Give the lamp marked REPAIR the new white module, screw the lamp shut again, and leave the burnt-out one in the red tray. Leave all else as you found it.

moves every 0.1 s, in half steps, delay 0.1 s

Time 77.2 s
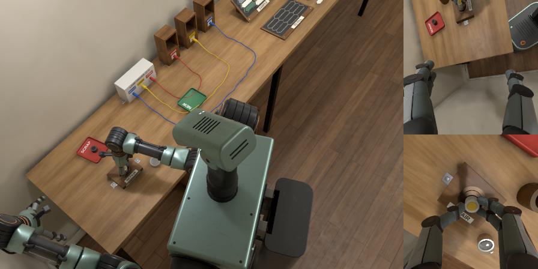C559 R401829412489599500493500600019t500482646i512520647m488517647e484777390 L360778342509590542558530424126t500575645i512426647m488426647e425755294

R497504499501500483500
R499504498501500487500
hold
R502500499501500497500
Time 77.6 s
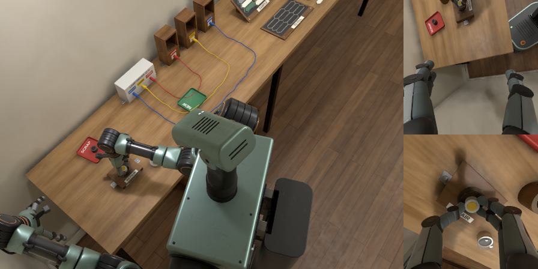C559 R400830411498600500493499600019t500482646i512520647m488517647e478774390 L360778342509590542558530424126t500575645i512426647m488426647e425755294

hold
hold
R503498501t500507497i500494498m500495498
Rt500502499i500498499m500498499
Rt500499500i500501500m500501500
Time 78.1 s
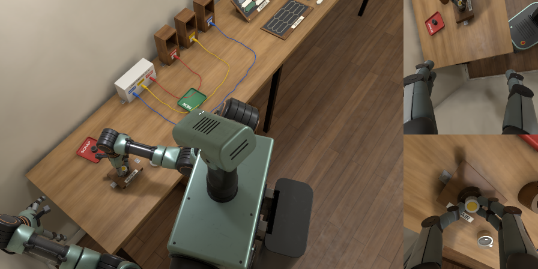C559 R400830411499600500493500600020t500482646i512520647m488518647e478774390 L360778342509590542558530424126t500575645i512426647m488426647e425755294

Rt500498500i500502500m500502500
Rt500497500i500504500m500504500
R502494499t500496500i500505500m500505500
R502482499t500488500i500512500m500512500
R502470499t500481500i500518500m500519500
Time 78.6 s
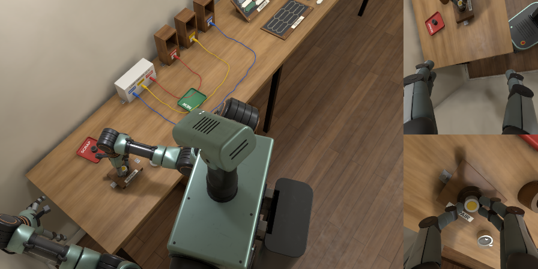C559 R400828412499600500493500600032t500475646i512526647m488524647e478774390 L360778342509590542558530424126t500575645i512426647m488426647e425755294

R504466499499502503500t500479500i500519500m500521500
R507470500501502504500i500513500m500515500
R517478504501504509500i500506500
R527484509502506518500
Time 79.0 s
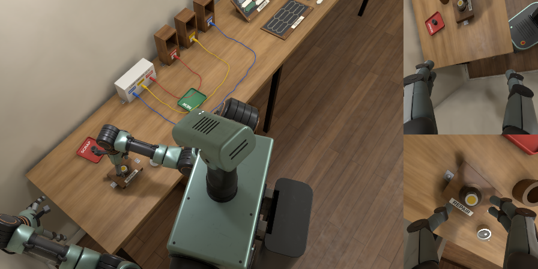C559 R402822412494600501495499600071t500455646i512544647m488544647e480775390 L360778342509590543558530424126t500575645i512426647m488426647e425755294

R545490514502508525500
R561492517502508529500
R570496519503510534500
R571498521501510535500
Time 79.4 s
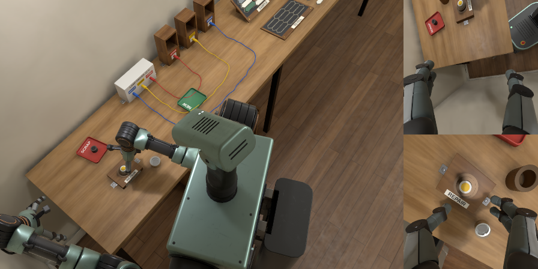C559 R412821415475597504501497600072t500455646i512544647m488544647e502782392 L360778342509590543558530424126t500575645i512426647m488426647e425755294

R571502521500510533500
R568506520500510533500
R564512518500510533500
R558512515499508532500
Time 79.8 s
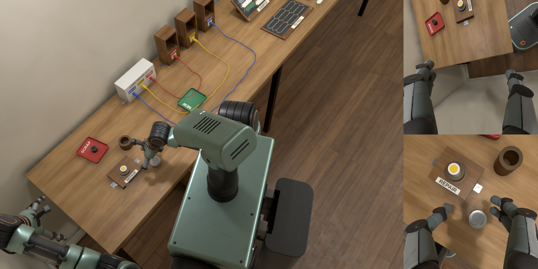C559 R426822420452588507509498600072t500455646i512544647m488544647e532779401 L360778342509590542558530424126t500575645i512426647m488426647e425755294

R545514511499506524500
R532514508499504520500
R517514504500504514500
R508514502
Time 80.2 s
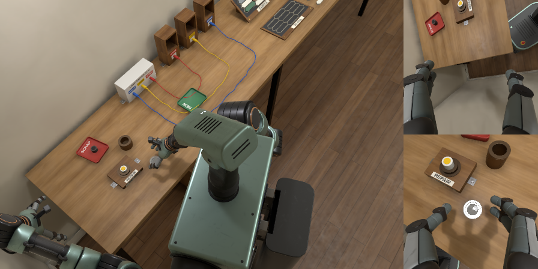C559 R433825422440579508513500599072t500455646i512544647m488544647e547773406 L360778342509590542558530424126t500575645i512426647m488426647e425755294

R503508501
R502502499
hold
hold
R502506499t500505500i500495500m500495500
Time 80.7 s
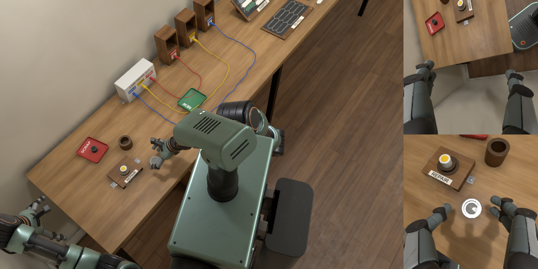C559 R433827422439579508514500599072t500455646i512544647m488544647e547773406 L360778342509590542558530424126t500575645i512426647m488426647e425755294

R502514499
R502522499m500495500
R502526499t500505500i500495500m500495500
R502526499501498502500t500505500i500495500m500495500
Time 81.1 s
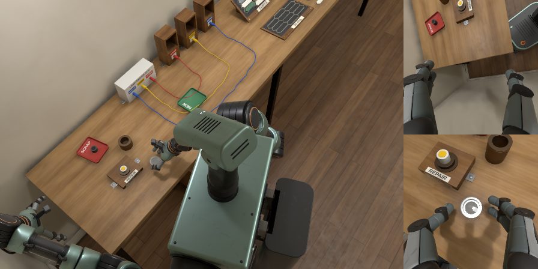C559 R433831422439579508514500599062t500460646i512539647m488539647e546774404 L360778342509590542558530424126t500575645i512426647m488426647e425755294

R502524499t500505500i500495500m500495500
R502518499t500505500i500495500m500495500
R502510499t500505500i500495500m500495500
Rt500506500i500495500m500495500
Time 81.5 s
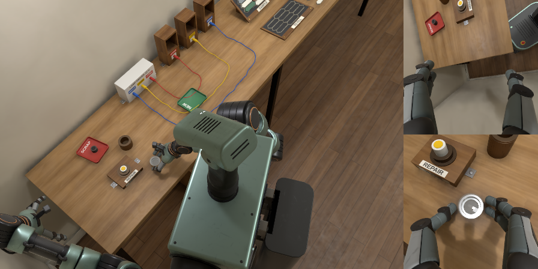C559 R433835422439579508513500599050t500466646i512533647m488533647e545774402 L360778342509590542558530424126t500575645i512426647m488426647e425755294

Rt500506500i500495500m500495500
Rt500506500i500494500m500494500
Rt500506500i500494500m500494500
Rt500503499i500498499m500498499
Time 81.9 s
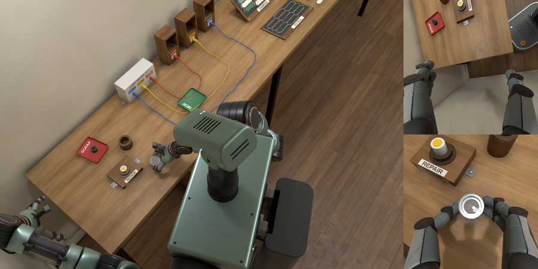C559 R433835422439579508513500599041t500471646i512529647m488529647e545774402 L360778342509590542558530424126t500575645i512426647m488426647e425755294

Rt500508497i500495498m500496498
Rt500512496i500492497m500492497
R502496499i500491498
R502486499t500511497m500491498
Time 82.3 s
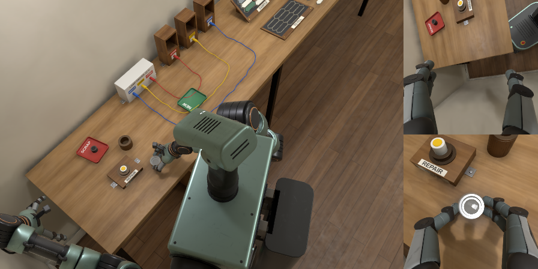C559 R433835422439579508513500599040t500472645i512529646m488529646e546774402 L360778342509590542558530424126t500575645i512426647m488426647e425755294

R501474497
R498458497
R490446495499498503500
R468446487501492504500
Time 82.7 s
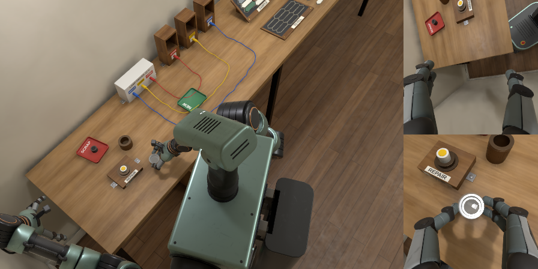C559 R432828422438578508512500599040t500472645i512529646m488529646e546773405 L360778342509590542558530424126t500575645i512426647m488426647e425755294

R442450480500488507500
R420462473500486507500
R410476468500484507500
R414488467500486507500
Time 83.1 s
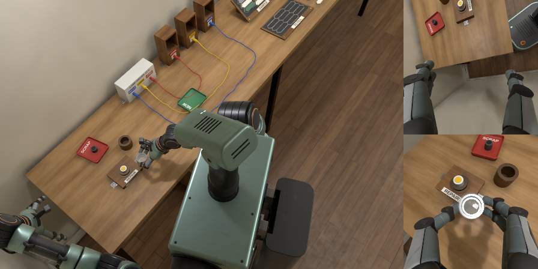C559 R417820417434575501502500600040t500472645i512529646m488529646e533779400 L360778342509590542558530424126t500575645i512426647m488426647e425755294

R424496471501486509500
R443504478501488509500
R460508486500492507500
R478512493
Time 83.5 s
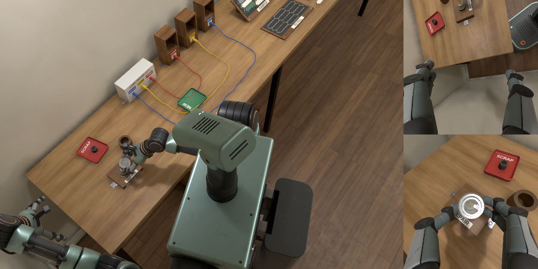C559 R403821412430572496494500600039t500472645i512528646m488529646e521782394 L360778342509590542558530424126t500575645i512426647m488426647e425755294

R493512497499498503500
R502510499
hold
hold
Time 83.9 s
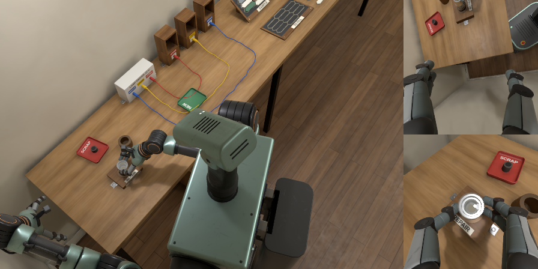C559 R402823412430571495493500600039t500472645i512528646m488529646e520782394 L360778342509590542558530424126t500575645i512426647m488426647e425755294

R502498499
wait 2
R503500498
R504502499
R504504499
R502504499
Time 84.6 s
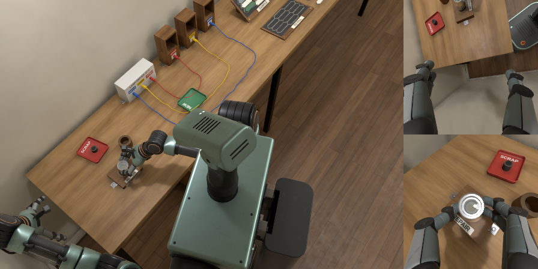C559 R402824412430571495493500600039t500472645i512528646m488529646e520782394 L360778342509590542558530424126t500575645i512426647m488426647e425755294

R499502498501500497500
R496502498501500494500
R496504498502500489500
R498504497505500485500
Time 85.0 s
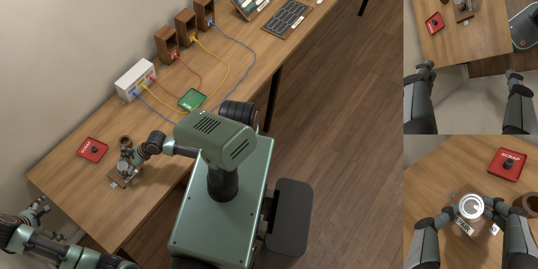C559 R401825412433574496493500600039t500472645i512528646m488529646e518782393 L360778342509590542558530424126t500575645i512426647m488426647e425755294

R499504498505500485500
R499508498503500486500
R499508498
R500508500
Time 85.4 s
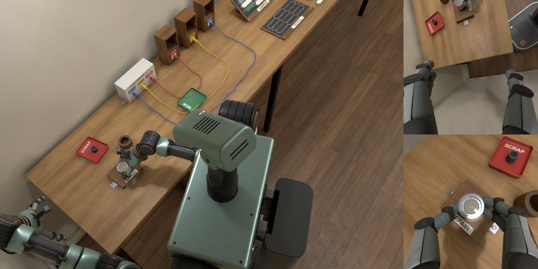C559 R401828412440580497493498600039t500472645i512528646m488529646e513783391 L360778342509590542558530424126t500575645i512426647m488426647e425755294

hold
hold
hold
Rt500506498i500495499m500496499
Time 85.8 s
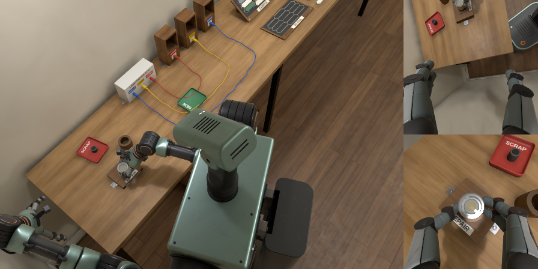C559 R401828412440580497493498600040t500472645i512529646m488529646e513783391 L360778342509590542558530424126t500575645i512426647m488426647e425755294

R502496499t500501500i500499500m500499500
Rt500499500i500502500m500502500
Rt500497500i500503500m500503500
Rt500496500i500504500m500504500
R502494499t500491500i500508500m500508500
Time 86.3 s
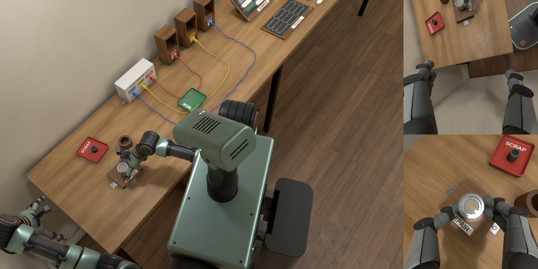C559 R401828412440580497493498600045t500469645i512531647m488531646e513783391 L360778342509590542558530424126t500575645i512426647m488426647e425755294

R502482499t500485500i500515500m500515500
R502468499t500487500i500512500m500512500
R502456499i500508500m500508500
R502452499502500499500
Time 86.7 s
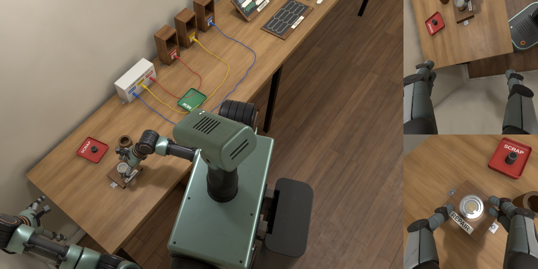C559 R401822412440580497493498600073t500455646i512544647m488544646e513783392 L360778342509590542558530424126t500575645i512426647m488426647e425755294

R501462502502498496500
R498474508503496493500t500499500
R496484524505492485500
R495488537507490478500
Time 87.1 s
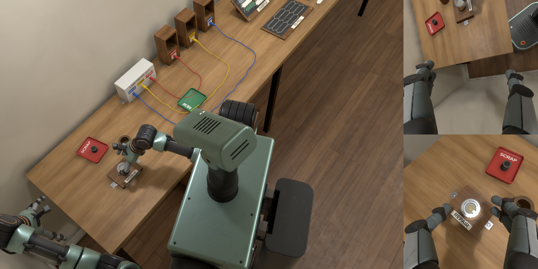C559 R400816414445583498490496599075t500453646i512545647m488545646e508782395 L360778341509590543558530424126t500575645i512426647m488426647e425755294

R493490548509486473500
R492492558509484470500
R491496563509484470500
R491502563508484468500
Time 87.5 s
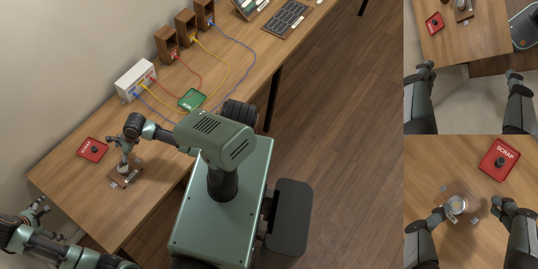C559 R399816426463593498478493597075t500453646i512545647m488545646e495778405 L360778342509590542558530424126t500575645i512426647m488426647e425755294

R489504564508482468500
R491508563506482470500
R493514559506484470500
R492520550504484473500
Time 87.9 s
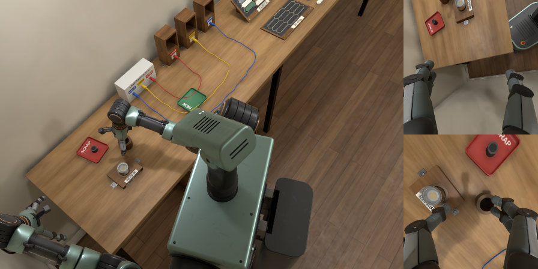C559 R397818438483599499466495594075t500453646i512545647m488545646e480770412 L360778342509590542558530424126t500575645i512426647m488426647e425755294

R493524538502486477500
R499526527502490482500
R502524513502494489500
R501516504502496496500
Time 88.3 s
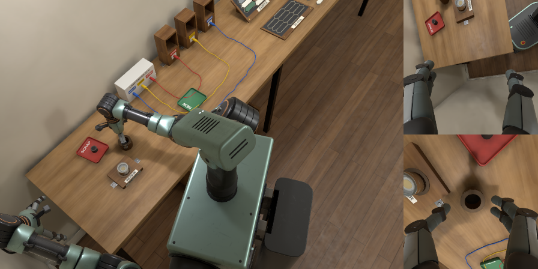C559 R396823446499600500457500590075t500453646i512545647m488545646e470762415 L360778342509590542558530424126t500575645i512426647m488426647e425755294

R502510499
hold
R502500499
hold
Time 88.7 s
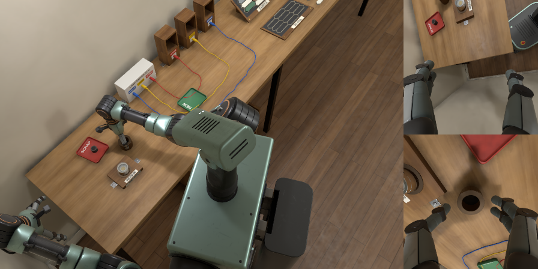C559 R396826446500600500455500590075t500453646i512545647m488545646e469762414 L360778342509590542558530424126t500575645i512426647m488426647e425755294

hold
hold
R503506498t500504500i500496500m500496500
R506518498t500505500i500495500m500495500
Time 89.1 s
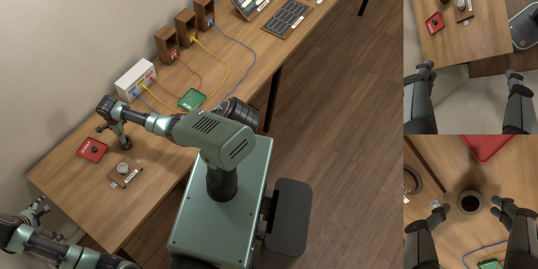C559 R396826447500600500456500590074t500454646i512545647m488545646e469762414 L360778342509590542558530424126t500575645i512426647m488426647e425755294

R506526498m500495500
R504528499500502500500t500505500i500495500m500495500
R503524498t500505500i500495500m500495500
R502516496t500505500i500495500m500495500
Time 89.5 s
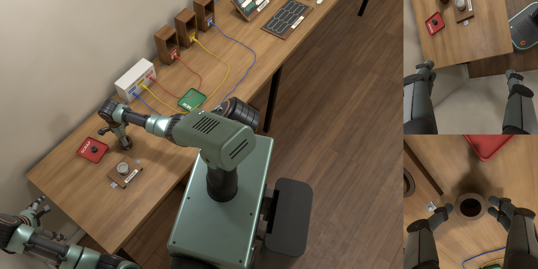C559 R397833447500600500456500590060t500461646i512538647m488538646e469762414 L360778342509590542558530424126t500575645i512426647m488426647e425755294

Rt500505500i500495500m500495500
R502498499t500505500i500495500m500495500
Rt500505500i500495500m500495500
Rt500500499i500499500m500500501
Rt500509498i500494499m500494499
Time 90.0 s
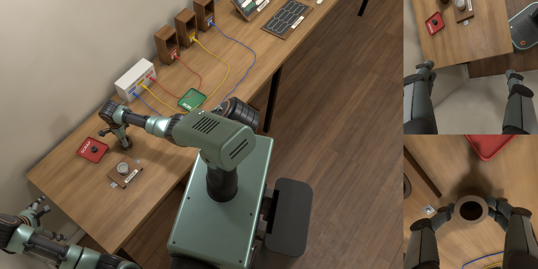C559 R396833447500600500456500590053t500464646i512534647m488534647e468762414 L360778342509590542558530424126t500575645i512426647m488426647e425755294

R503496498t500519495i500487497m500487497
R503486498t500526493i500481495m500481495
R503470498t500524493
R503450493t500525493i500480495m500480495
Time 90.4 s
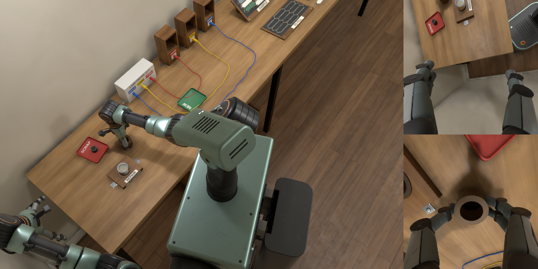C559 R396832446500600500456500590050t500466645i512533646m488533646e469762414 L360778342509590542558530424126t500575645i512426647m488426647e425755294

R505438485501498502500
R507432462501494504500
R511436436501492504500
R513448413502490506500
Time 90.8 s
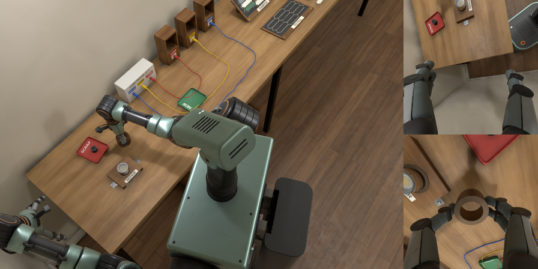C559 R397819441498600501454498589050t500466645i512533646m488533646e474767411 L360778342509590542558530424126t500575645i512426647m488426647e425755294

R514466400503490508500
R514482400503490508500
R513492410503490508500
R511502426502492506500
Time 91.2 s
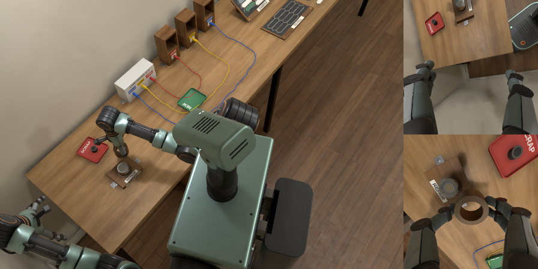C559 R400813421492600503448494585050t500466645i512533646m488533646e480774396 L360778342509590542558530424126t500575645i512426647m488426647e425755294

R509508444501494504500
R505512468499496503500
R502514489
R502510499
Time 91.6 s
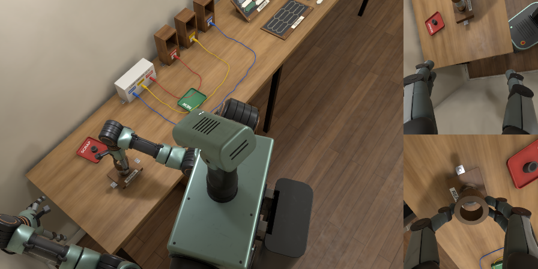C559 R401816411489599503445491583050t500466645i512533646m488533646e482776389 L360778341509590543558530424126t500575645i512426647m488426647e425755294

R502504499
R503500498
hold
hold
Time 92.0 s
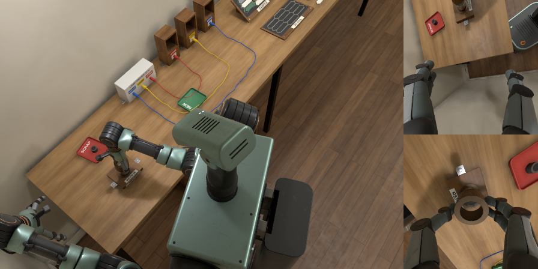C559 R401817411489599502445492583050t500466645i512533646m488533646e482776389 L360778342509590542558530424126t500575645i512426647m488426647e425755294

hold
R501500502501500502500
R501504502501500504500
R500506500
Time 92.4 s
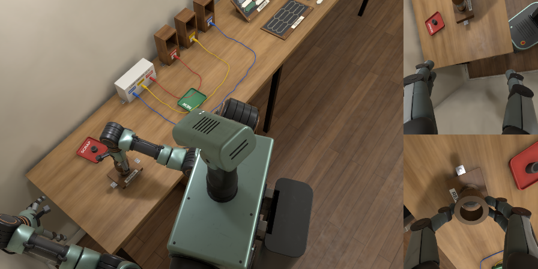C559 R401818412487599503445491583050t500466645i512533646m488533646e483777389 L360778342509590542558530424126t500575645i512426647m488426647e425755294

R500504500501500502500
R500504500501500497500
R497506499499500496500
R494508499498500489500
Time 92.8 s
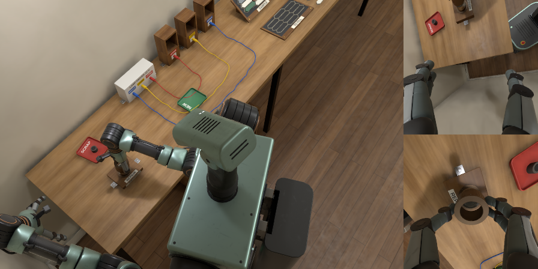C559 R400819412489599503445491583050t500466645i512533646m488533646e482776389 L360778342509590542558530424126t500575645i512426647m488426647e425755294

R497512499497500485500
R498516501498500487500
R500518500499500491500
R502518499
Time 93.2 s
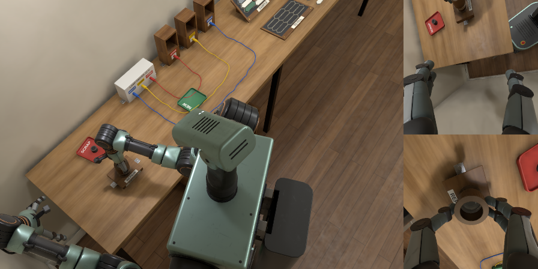C559 R399823412498600501444498583050t500466645i512533646m488533646e477774390 L360778342509590542558530424126t500575645i512426647m488426647e425755294

R502518499
R502514499
R502510499
R502506499
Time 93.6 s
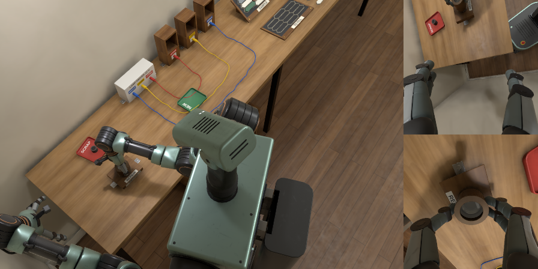C559 R399827412498600501444498583050t500466645i512533646m488533646e477774390 L360778342509590542558530424126t500575645i512426647m488426647e425755294

hold
R503500501
hold
hold
R502500499502522499500
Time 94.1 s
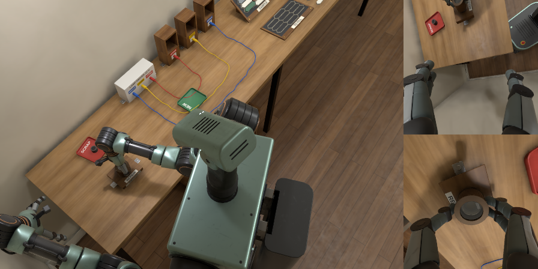C559 R399827412498600501444498583050t500466645i512533646m488533646e477774390 L360778341509590543558530424126t500575645i512426647m488426647e425755294

R502498499500548500500
R502500499500574500500
R502500499500590500500
R502498499501600502500
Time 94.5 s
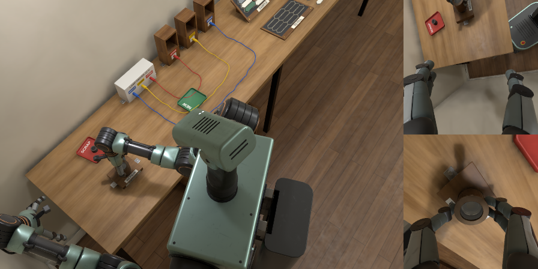C559 R399827412500600502490498599050t500466645i512533646m488533646e476773390 L360778342509590542558530424126t500575645i512426647m488426647e425755294

R502500499501600502500
R502500499500602500500
R502498499500600500500
R502500499500600500500
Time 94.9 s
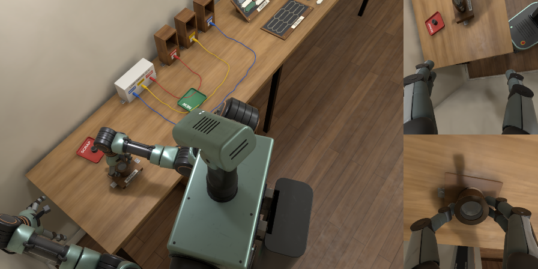C559 R399827412501600502559498580050t500466645i512533646m488533646e476773390 L360778342509590542558530424126t500575645i512426647m488426647e425755294

R502500499500602500500
R502498499500602500500
R502500499500596500500
R502500499500580500500
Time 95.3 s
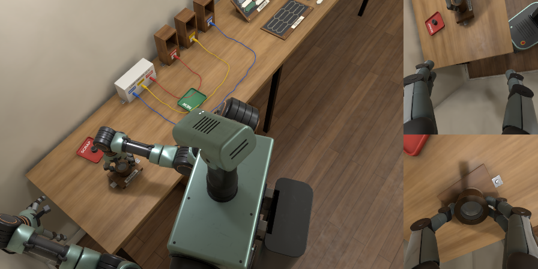C559 R399827412501600501598498521050t500466645i512533646m488533646e475773391 L360778342509590542558530424126t500575645i512426647m488426647e425755294

R502498499501560502500
R501500497501534502500
hold
hold
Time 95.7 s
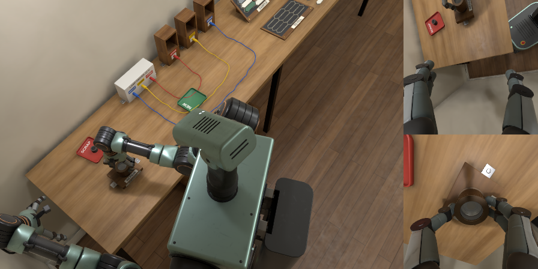C559 R399827412501600501600499492050t500466645i512533646m488533646e476773391 L360778342509590542558530424126t500575645i512426647m488426647e425755294

R501498497t500518496i500485497m500485497
Rt500506499i500495499m500495499
Rt500499500i500501500m500501500
R501498497500494500500t500498500i500502500m500502500
R501498497500476500500t500497500i500503500m500503500
R502498499500452500500t500496500i500504500m500504500
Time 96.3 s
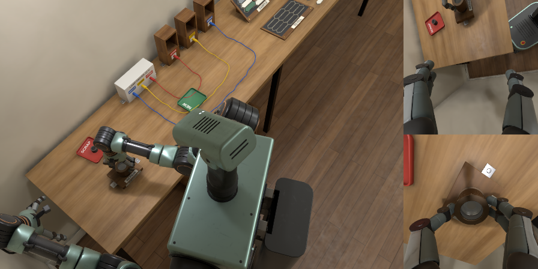C559 R399827412501600501600499504056t500463645i512537646m488536646e475773391 L360778342509590542558530424126t500575645i512426647m488426647e425755294

R502496499500424500500t500496500i500504500m500504500
R503496498500404500500
R503498498500394500500i500501500m500501500
R504498499500392500500
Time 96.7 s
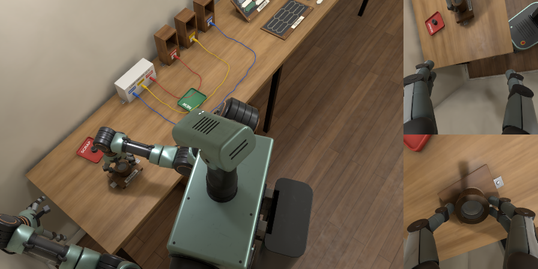C559 R399827412501600501574499568062t500460645i512539646m488539646e476773390 L360778342509590542558530424126t500575645i512426647m488426647e425755294

R503498501500392500500
R502498499502394499500
R502498499502394499500
R503498498500394500500
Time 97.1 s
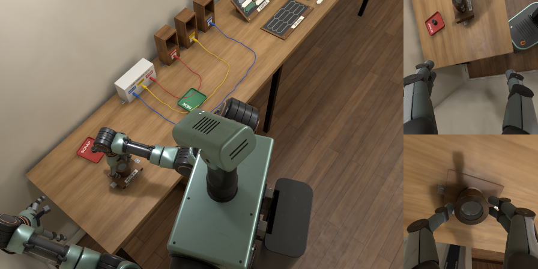C559 R399827412500600502514498599062t500460645i512539646m488539646e476773390 L360778342509590542558530424126t500575645i512426647m488426647e425755294

R504498499500394500500
R503498501500394500500
R503498501500392500500
R503498501500392500500
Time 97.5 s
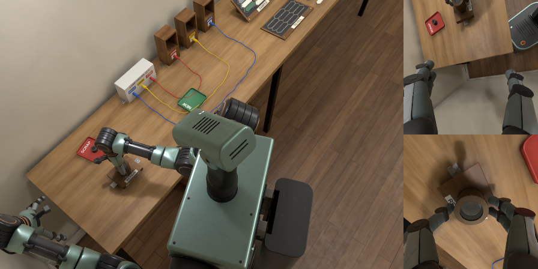C559 R399827412499600502441498580062t500460645i512539646m488539646e477774390 L360778342509590542558530424126t500575645i512426647m488426647e425755294

R504498499500392500500
R503498501500392500500
R503498501500394500500
R503498501500394500500
